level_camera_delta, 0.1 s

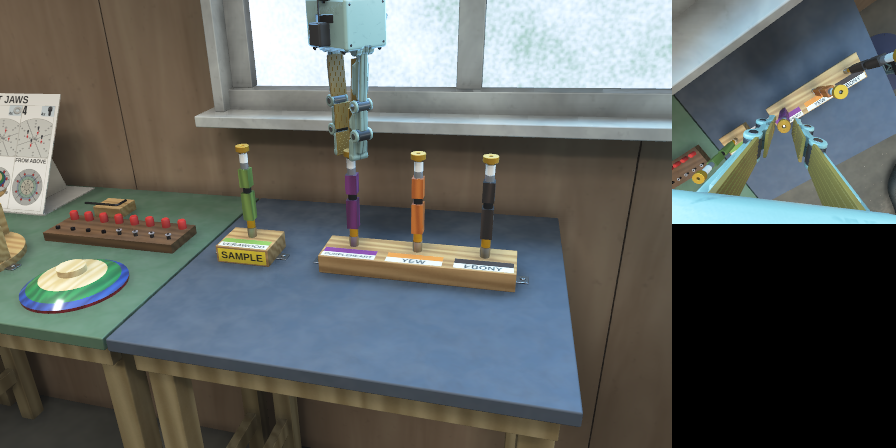R 12 280 976, 0 100 0, 54 0 -84, 34. Base. Camera 515, -2 41 91, 100 5 0

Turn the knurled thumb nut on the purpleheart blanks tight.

R500500500500460500500 B500500500
